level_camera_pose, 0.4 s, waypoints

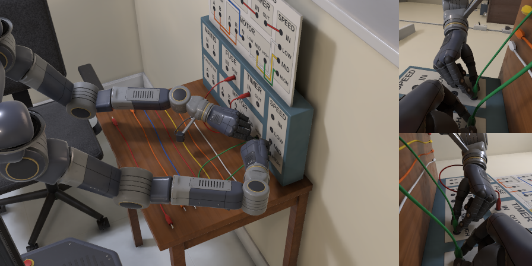R 149 1045 1013, 53 56 63, -45 -44 77, 0, tips 18 37 124, 16 58 126, 7 45 63, -10 43 56, -22 41 51. L 114 1046 1083, 82 57 6, -36 44 82, 0, tips 16 -37 125, 16 -58 126, 6 -45 63, -10 -43 55, -22 -42 50. Base. Camera 1120, -2 69 73, 100 3 0
R537761503553556563455456577000t500500500i500500500m500500500r500500500l500500500 L529762521582557506464544582000t500500500i500500500m500500500r500500500l500500500 B500500500

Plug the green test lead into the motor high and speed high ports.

R539761504554557562456456578000t499519492i504478491m500500502 L531762523582557507463544582000t501479492i504522491m500500501
